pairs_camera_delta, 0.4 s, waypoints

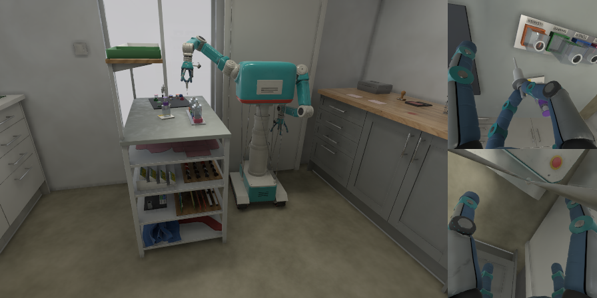R 504 -162 2230, -2 91 41, 8 -41 91, 126, tips 0 -73 123, 72 0 123, 0 72 123, -72 0 123. L -257 -473 1701, -8 97 24, 96 14 -24, 2, tips 0 8 122, 75 0 122, 0 -7 122, -80 0 120. Base. Camera 1356, 2 -91 -42

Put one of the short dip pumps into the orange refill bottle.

R: position x=+0 y=+0 z=+0 | L: position x=+48 y=+20 z=-30 rotation rx=-2.8 ry=-0.4 rz=+0.3 grip=-2 thumb thumb_x=+0 thumb_y=-4 thumb_z=-3 index index_x=+0 index_y=+0 index_z=+0 middle middle_x=+0 middle_y=+8 middle_z=-4 ring ring_x=+0 ring_y=+0 ring_z=+0 | base forward=+0 left=+0 turn_left=+0.0
